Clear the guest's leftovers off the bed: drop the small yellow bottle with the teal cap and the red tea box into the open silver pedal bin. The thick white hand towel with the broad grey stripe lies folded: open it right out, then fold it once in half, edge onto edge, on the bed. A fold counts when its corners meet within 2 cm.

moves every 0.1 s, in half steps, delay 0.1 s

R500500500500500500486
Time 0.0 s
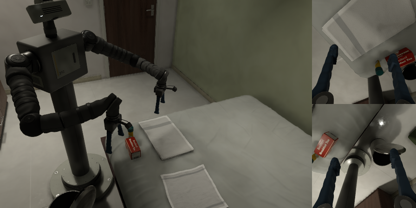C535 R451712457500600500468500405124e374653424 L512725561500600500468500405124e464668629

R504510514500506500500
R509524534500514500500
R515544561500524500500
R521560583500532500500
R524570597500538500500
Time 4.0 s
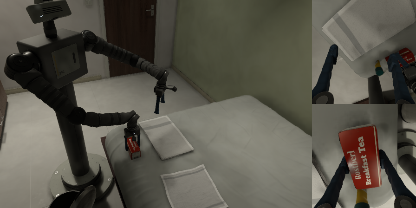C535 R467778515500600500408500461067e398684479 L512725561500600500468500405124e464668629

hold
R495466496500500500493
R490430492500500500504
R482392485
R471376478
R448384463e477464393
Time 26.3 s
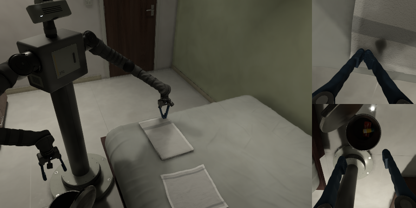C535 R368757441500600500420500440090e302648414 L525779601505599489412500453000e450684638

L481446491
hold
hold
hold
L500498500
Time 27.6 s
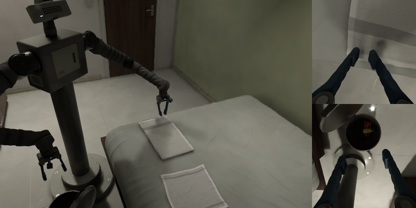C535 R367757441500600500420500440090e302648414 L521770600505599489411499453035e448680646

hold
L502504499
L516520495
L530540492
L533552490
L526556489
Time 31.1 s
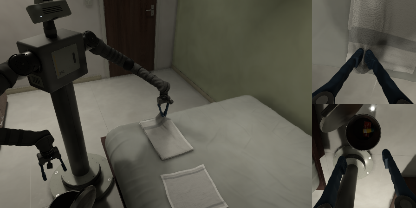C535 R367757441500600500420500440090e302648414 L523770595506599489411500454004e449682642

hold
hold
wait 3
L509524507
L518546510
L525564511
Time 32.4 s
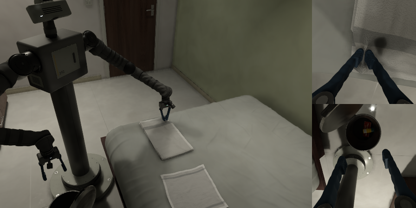C535 R367757441500600500420500440090e302648414 L527784597504599489411498454007e452685630

hold
L498502501502500499522
hold
L496502500500500500513
L497502499
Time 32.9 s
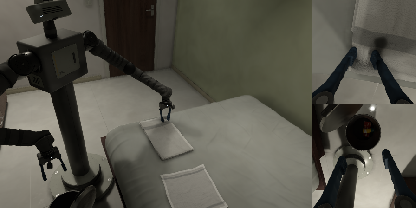C535 R367757441500600500420500440090e302648414 L527784598505599489411499454040e452685630

L497502499
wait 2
L497502499
L497498499
L497484499
L497468499
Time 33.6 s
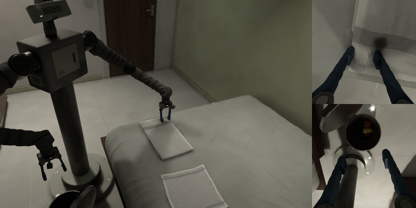C535 R367757441500600500420500440090e302648414 L527783598505599489411499454048e452685630

L497454499
L500450500
L500462500
hold
hold
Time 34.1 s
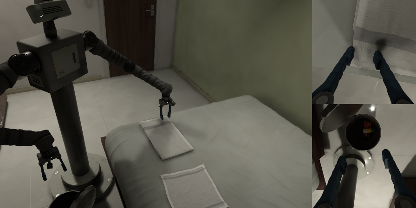C535 R367757441500600500420500440090e302648414 L527775598505599489411499454048e451683636

hold
hold
L500500500500500500483
hold
hold
L500500500
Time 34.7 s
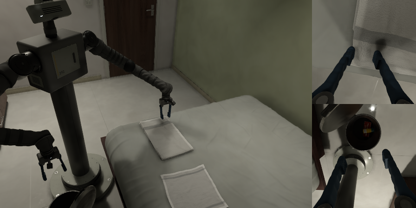C535 R367757441500600500420500440090e302648414 L527775598505599489411499454037e452683636

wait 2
L499510503
L499528510
L498544513
L497550511
L499542505
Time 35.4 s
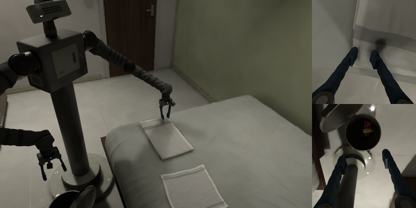C535 R367757441500600500420500440090e302648414 L527779599504599489411499454031e451684634

L499526503
L500512500500500500490
L498504501500500500490
L499502503500500500490
L500502500
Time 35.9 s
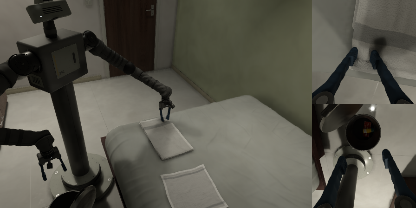C535 R367757441500600500420500440090e302648414 L527783599504599489411499454031e451685632

L500502500
L500502500500500500490
L500502500500500500490
L500502500500500500494
L500500500502500499494
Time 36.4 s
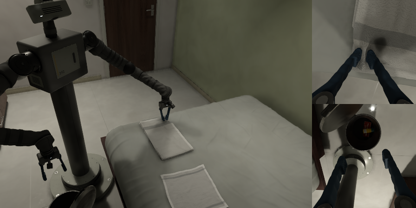C535 R367757441500600500420500440090e302648414 L527784599504599489411499454012e451685632

L501500502502500499494
hold
L500502500
L496488498
L492464495
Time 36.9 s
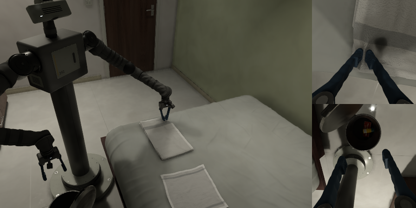C535 R367757441500600500420500440090e302648414 L526783599505599489411499454006e451685632

L487444494
L485436490498500501490
L486446492498500501500
L491466496
hold
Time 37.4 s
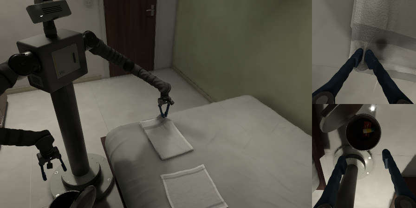C535 R367757441500600500420500440090e302648414 L524774598505599489411500454005e450683640

hold
hold
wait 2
L506520503
L512542505
L516562507
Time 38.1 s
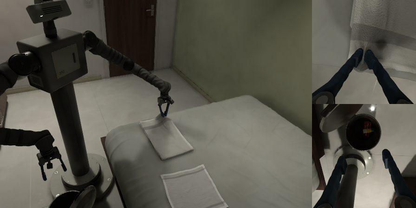C535 R367757441500600500420500440090e302648414 L524773598505599489411499454005e450683641

L516564507500500500510
L510548506502500499508
L506526503
hold
hold
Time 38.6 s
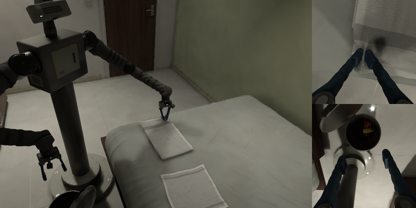C535 R367757441500600500420500440090e302648414 L527783599504599489411499454011e451685632

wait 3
L499502503
hold
L500500500
L500496500
L500494500500500500495
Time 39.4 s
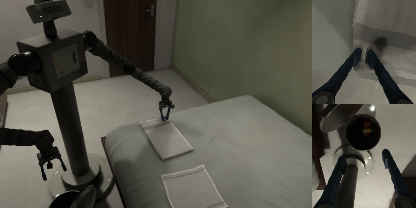C535 R367757441500600500420500440090e302648414 L527783599505599489411499454013e451685632

hold
L498498501500500500493
L500498500
hold
hold
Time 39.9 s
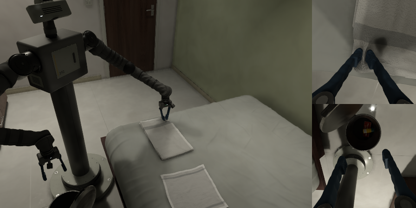C535 R367757441500600500420500440090e302648414 L527782600505599489411499454006e451685633

hold
hold
L499498498500500500490
L496484498
L492470495
L490460494
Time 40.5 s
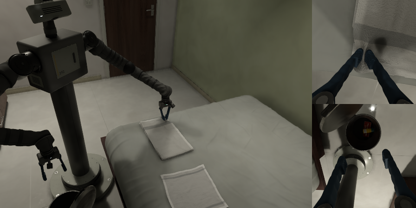C535 R367757441500600500420500440090e302648414 L526781599505599489411499454005e451685634

L491458496
L494470497
hold
L497494499
hold
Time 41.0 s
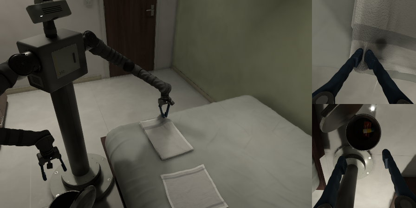C535 R367757441500600500420500440090e302648414 L525775599505599489411499454005e450683639

hold
hold
L504516502
L508534505
L512548505
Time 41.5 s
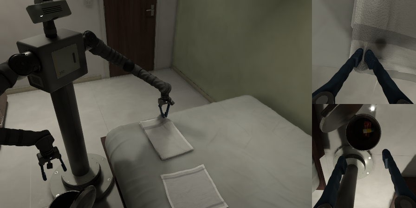C535 R367757441500600500420500440090e302648414 L525776599504599489411499454005e450683639

L512550505499500498510
L508536505499500498509
L505520504501500497523
hold
L500504500
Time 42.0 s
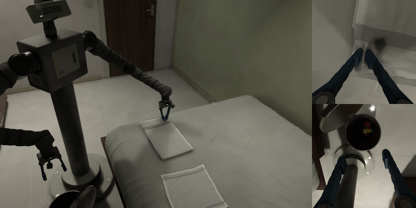C535 R367757441500600500420500440090e302648414 L527783600505599488411499454008e451685632

L499504498500500500500
L498502501
L500502500
L500500500
L500494500
L498488501
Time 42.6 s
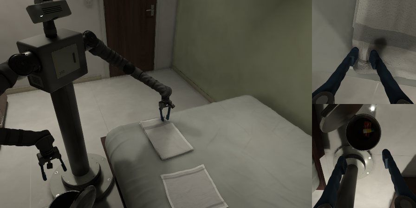C535 R367757441500600500420500440090e302648414 L527783600505599489411499454028e451685632

L500488500
hold
hold
L501498497
hold
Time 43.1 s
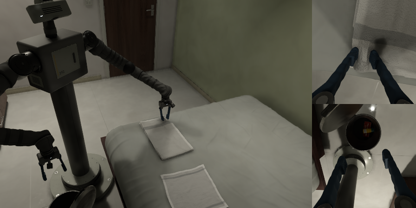C535 R367757441500600500420500440090e302648414 L527782600505599489411499454028e451685633

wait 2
L497494499
L496488498500500500490
L497488499
L498492501500500500491
hold
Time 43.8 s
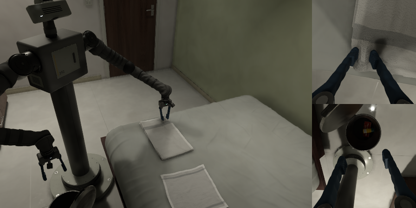C535 R367757441500600500420500440090e302648414 L526780599505599489411499454021e451685635

L500498500500500500492
L500500500
L500500500500500500482
hold
hold
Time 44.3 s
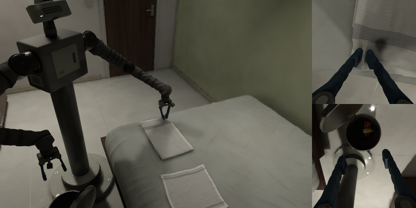C535 R367757441500600500420500440090e302648414 L526780599505599489411499454003e451685635

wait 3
L500498500
L496484498
L492468495
L490458494
L490458494
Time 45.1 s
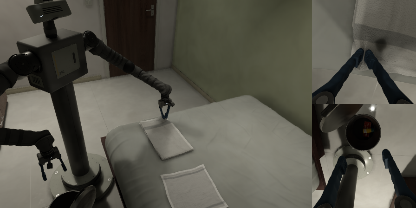C535 R367757441500600500420500440090e302648414 L526777599505599489411499454003e450684638

L492470498
hold
hold
hold
hold
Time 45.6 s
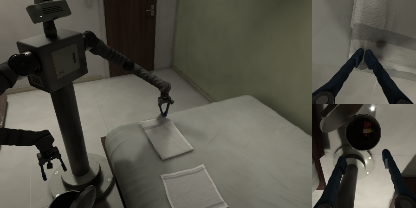C535 R367757441500600500420500440090e302648414 L524773598505599489411499454003e449683641

L494470490
L489436477
L480400463
L475380454
L471370450
L471370450
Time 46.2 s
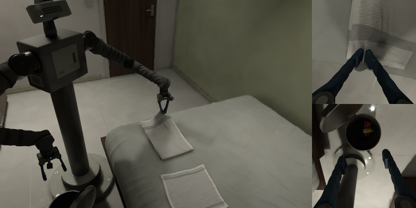C535 R367757441500600500420500440090e302648414 L522758593506599489411500453003e450677647

L475384457
L480406466
L487438478
hold
hold
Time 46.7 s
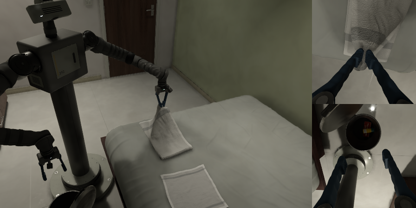C535 R367757441500600500420500440090e302648414 L517739586506599489411500454003e453672650

hold
hold
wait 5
R521488513492476495460 L499494487502490503500
R544476528486454492460 L499490475503480505500
R564464541481432488460 L498484464504472507500
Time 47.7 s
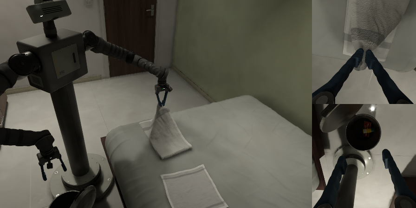C535 R369757442501600498423500436089e303649414 L517737584505599489412499452003e454671648

R570458545477424485460e540526497 L498484462506470506500
R574456547477420485475 L497484460506470506500
R576454546475420485500 L497484460506468506500
R577454548475420485500 L497484460504468507500
R576456550475420485500 L497484460504468507500
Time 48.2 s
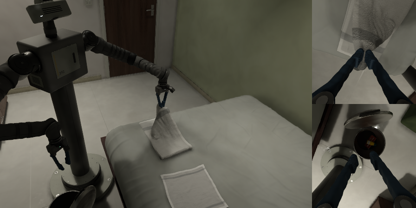C535 R383748451514598487465493407030e311654413 L516734577502600493424497435003e458671641

R577456552477420485500 L497482460504468507500
R577458557477420485500 L496484458504468507500
R579460560477420485500 L497484460504468507500
R581462564475420485500 L496484458504468507500
R582464565469422486500 L497482460504468507500
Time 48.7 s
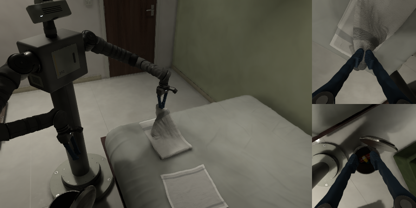C535 R396741460530594484512480403030e319659414 L516731569499600496438496421003e462670635

R584464569463426485500e586544517 L496484461507468508500
R587466574456430484500 L497482460506468506500
R589468577451434484500 L496484458506468506500
R592470585449434484500 L496482458504468507500
R592472590447436485500e622554554 L497484460504468507500
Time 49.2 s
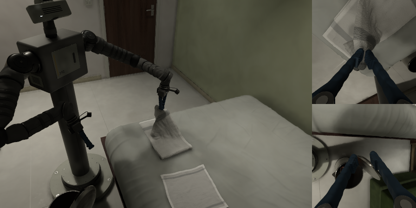C535 R413734474548586481553455429030e335668418 L515728561495600499457497410003e466668627

R594474593447434485500e621542556 L497484460504468507500
R596474597449434484500e621528556 L497484460504468507500
R596476597449434484500e617514554 L496482458504468507500
R595478595448434482500e616498552 L497484460504468507500
R594480593448434482500e614482549 L496484461504470507500
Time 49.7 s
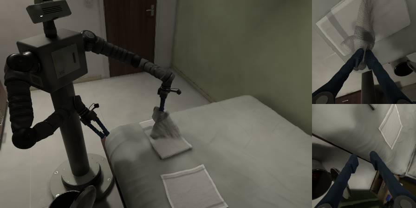C535 R432729492566572478569431478030e359677429 L515725553490599500477498403003e469665618

R591482592446436483500e613470550 L498486464504472507500
R591486592444440484500e614468560 L498488473503480505500
R594488593438446485500e615468574
R597490594434452486500e614474591
R599492593429458486500e610476605
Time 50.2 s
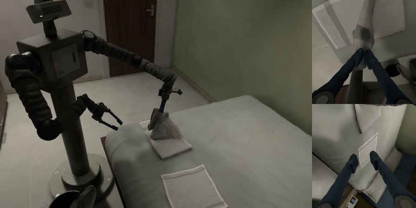C535 R450726511581557485558426534030e382673440 L514722547486599501493500400003e471662611

R599494593428460484500e604474613
R596496592427462483500e597468617
R596496592427462483500e589462620
R595498590425462484500e579456623
R597500589425462484500e562466617
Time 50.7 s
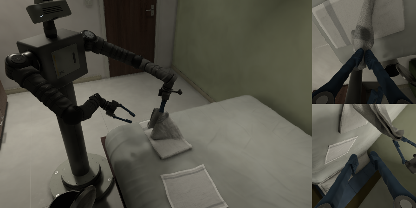C535 R470725529591539485535450579030e403667462 L514722547486599501494500400003e471662611

R596500588427464483500e540486604
R584500580434468486500e521504583
R570500568445472489500e508514560
R545502545464480493500e502512536
R523502524
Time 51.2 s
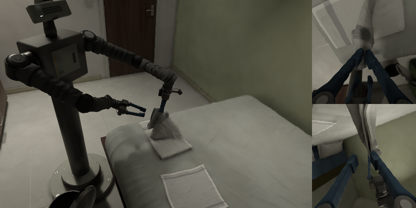C535 R489725547597522492509495599030e411665484 L514722547486599501494500400003e471662611

hold
hold
hold
R500500500500500500500
hold
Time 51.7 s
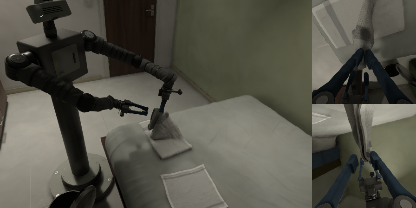C535 R491725548598521494506500600030e411666484 L514722547486599501494500400003e471662611

hold
hold
hold
hold
hold
